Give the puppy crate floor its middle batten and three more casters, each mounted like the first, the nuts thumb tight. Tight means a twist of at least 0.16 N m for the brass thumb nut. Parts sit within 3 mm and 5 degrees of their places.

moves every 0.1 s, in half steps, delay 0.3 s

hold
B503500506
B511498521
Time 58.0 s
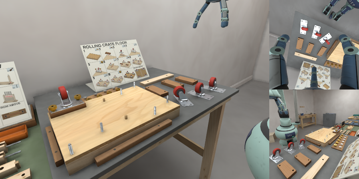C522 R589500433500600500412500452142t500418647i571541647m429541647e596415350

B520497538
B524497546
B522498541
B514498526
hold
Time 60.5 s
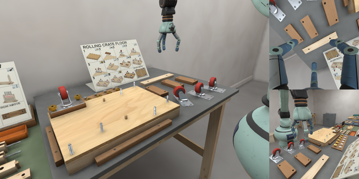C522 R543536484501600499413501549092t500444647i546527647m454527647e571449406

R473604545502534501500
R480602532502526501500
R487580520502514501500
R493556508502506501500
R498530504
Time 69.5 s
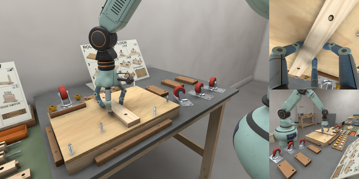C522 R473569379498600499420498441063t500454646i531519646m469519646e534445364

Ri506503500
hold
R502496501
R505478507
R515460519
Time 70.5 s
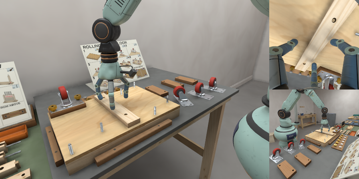C522 R478562385498600499419498441100t500442647i550529646m450529646e539440366

R576490598501502498500
R578496599501502498500
R575502600502504496500
R575512600
R575526597
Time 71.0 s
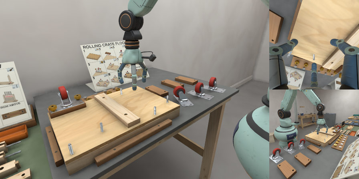C522 R500556414498600499418498443100t500442647i550529646m450529646e554435378

R565544585503502499500
R553560570
R533560543
R516552520
R504528505
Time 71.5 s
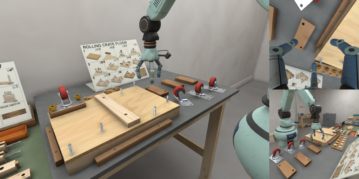C522 R520563439499600499417499445100t500442647i550529646m450529646e558442392

R500508500
hold
hold
R499522497501502498500
R499542497499502497500
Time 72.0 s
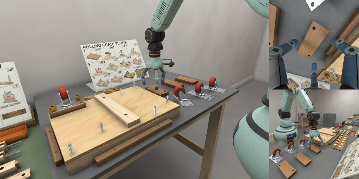C522 R523572444500600500417500445100t500442647i550529646m450529646e557446395

R501546498
R500538500
R500522500
hold
hold
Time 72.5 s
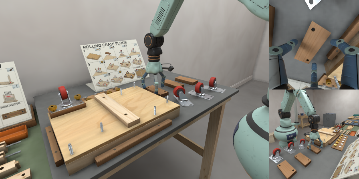C522 R523580443501600500416501445100t500442647i550529646m450529646e555451399

Rt500508500i494497500m506496500
Rt500514500i489494500m511493500
Ri489494500m511493500
Rt500500499i497498500m503499500
Rt500504499i493496499m507496499
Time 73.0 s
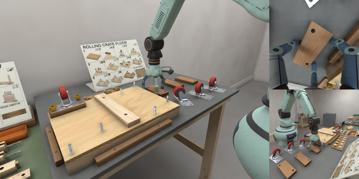C522 R523581443501600500416500445089t500448647i546527646m454526646e554452399

Rt500507499i491494499m509494499
Rt500509499i490494499m510494499
Rt500510499i492494499m509494499
Rt500512499i493493499m507493499
Rt500510499i496494499m504494499
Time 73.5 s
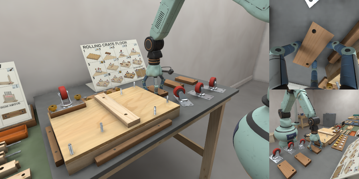C522 R523581443501600500416500445074t500453646i537523646m463523646e554452399

Rt500508500i499495500m500495500
Rt500508499i500494500m500494500
Rt500510499i497492499m503492499
Rt500511499
hold
R500498500i497492499
R498480499m502492499
R495458493500504500500
R484438471500512500500i494495498m506495498
R469428449500520500500
R454434425500530500500
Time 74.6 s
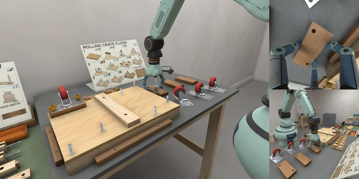C522 R523578443501600500416501446070t500452647i535522646m465522646e555449397

R443444408500538500500
R439454399500544500500i497493499m503493499
R435464397497544501500
R434472396497544501500
R435478394497544501500
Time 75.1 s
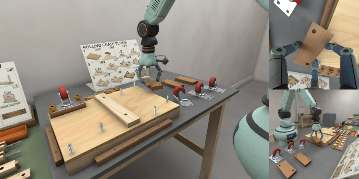C522 R513563427501600501406501466068t500453647i532522645m468522645e555438384

R434482391499546502500
R434486391499546502500i498492499
R434488391497546501500m502492500
R433490393497544501500
R433494393497544501500
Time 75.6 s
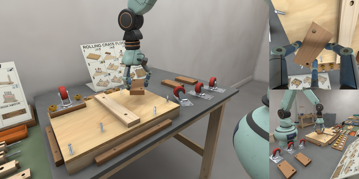C522 R494555395500600501401500513068t500453647i532522645m468522645e550432367

R433498393499546502500
R434502391499546502500
R434506391497546501500
R435510397497544501500
R441516407499538502500
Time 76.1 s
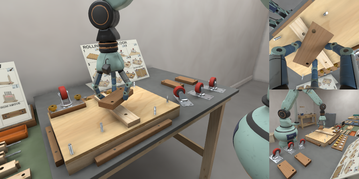C522 R476553366500600501416500554068t500453647i533522645m468522646e540435355

R456522431499528502500t500511498i499492500
R472524455497518501500
R488516480497510501500
Rm501492499
R500500500
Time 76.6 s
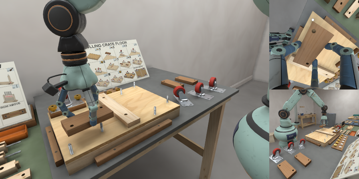C522 R461556343500600500438500578068t500453647i533522645m468522646e531442346

hold
hold
R506502494503500504500
R510506490504498505500
R509508491503498504500
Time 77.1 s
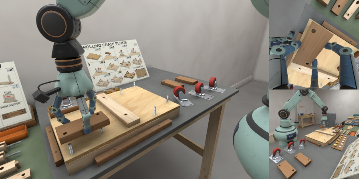C522 R460558340500600499441500581068t500452647i533521646m468521646e529444345

R506512494i499493499m500492499
R502512496502500501500
R500512500
R500508500
hold
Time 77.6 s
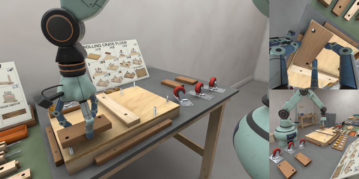C522 R461561338497600502441497580068t500452647i533521646m467521646e530443343

hold
R500514500
R500530500
R500532500
R500526500
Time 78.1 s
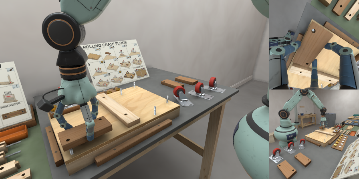C522 R461563338497600502441496580068t500452647i533521646m467521646e529444343

R500512500
R502504501
hold
hold
Rt500509499i499496499m501496499
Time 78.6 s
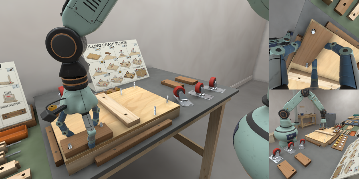C522 R461568338497600502441497580068t500452647i533521646m467521646e527447343

Rt500503500i500498500m500498500
Rt500499500i501500500m499500500
R500502500t500497500i503501500m497501500
Rt500495500i505502500m495502500
Rt500486500i518509500m481509500
Rt500488500i516508501m483508501
Rt500496500i512505500m488505500
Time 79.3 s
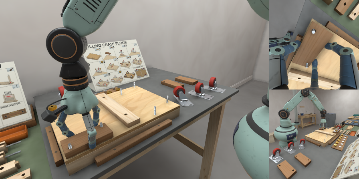C522 R462568339497600502441497580072t500449647i534522646m466522646e527447343

Rt500503500i504501500m496501500
hold
R502496501
R507478508500498500500
R514458524500492500500
